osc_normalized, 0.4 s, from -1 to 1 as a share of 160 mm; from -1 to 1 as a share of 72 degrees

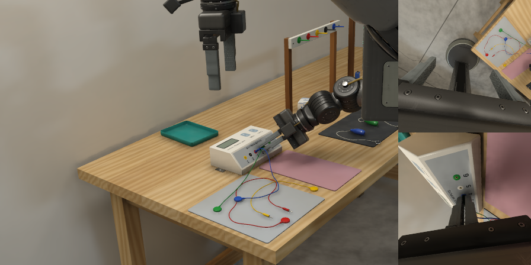R 410 -454 47, 82 15 -56, -57 29 -77, 4. L 382 62 427, 0 0 -100, 0 -100 0, 110. Camera 127 1011 713, 29 -88 -38, -96 -28 -8

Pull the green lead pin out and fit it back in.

[-0.050, 0.028, 0.051, 0.000, 0.000, 0.000, 0.99, 0.000, 0.000, 0.000, 0.000, 0.000, 0.000, -1.00]
